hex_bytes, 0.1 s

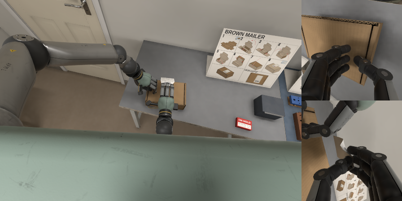R 85 641 372, 11 9 99, 1 -100 9, 0, tips 0 -7 144, 23 1 144, 0 6 148, -23 -1 145. L 7 725 401, 46 89 -3, -88 46 10, 6, tips 0 13 145, 23 -11 147, 0 -11 147, -23 -11 147. Base. Head 3 66. Camera 822, 0 91 41, 100 0 0

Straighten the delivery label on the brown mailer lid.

800800800800800800FFF800800800800800800800800800800800800800800800800800800EE2800800800800800800800800800800800800800800800800800
